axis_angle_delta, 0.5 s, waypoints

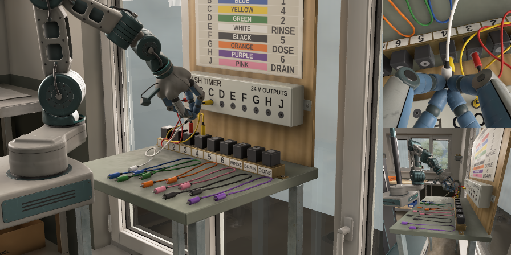R 550 -13 149, 63 1 -78, 64 56 52, 7, tips 0 -16 156, 14 0 157, 0 9 154, -10 0 154. Base. Camera -643 -1367 523, 64 73 -23, 75 -66 -2

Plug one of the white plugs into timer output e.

position: -4.5 1.8 -2.1; rotation: 0.47 0.45 -0.76 30.7; gripper: 0.0; thumb: 0.0 1.7 -1.0; index: -2.6 0.0 -1.8; middle: 0.0 -2.1 -1.5; ring: 2.0 0.0 -1.4
base: 0.0 0.0 0.0
